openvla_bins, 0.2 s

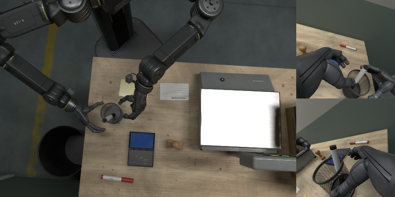R -185 71 975, 90 -3 44, 11 98 -15, 81, tips 13 -13 101, 17 95 100, 3 97 100, -11 98 97, -23 95 80. L -93 40 896, -76 26 60, -34 -94 -3, 36, tips 12 -15 104, 20 -64 106, 5 -63 105, -8 -34 56, -18 -33 50. Camera 1052, 0 -16 -99

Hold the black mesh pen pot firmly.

141 126 135 128 128 128 255 127 124 127 128 130 128 128 128 128 128 128 128 128 128 128 128 128 128 128 128 128 114 128 128 128 128 128 128 128 128 128 128 128 128 128 128 128
